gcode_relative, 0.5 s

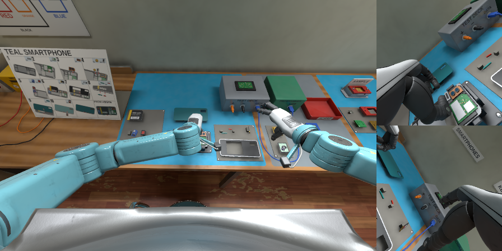R 434 -294 127, 43 -6 -90, 85 36 39, 96, tips 15 -12 123, 21 106 124, 4 106 125. L 440 -37 57, 13 -9 -99, -99 8 -14, 10, tips 17 -29 106, 17 -65 108, 6 -43 74. Base. Head 0 58. Camera 138 0 587, 53 0 -85, 0 -100 0

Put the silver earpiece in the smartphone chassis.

T2 G91 G1 X1.7 Y-1.0 Z-5.7 A2.0 B6.0 C1.3 S10.3
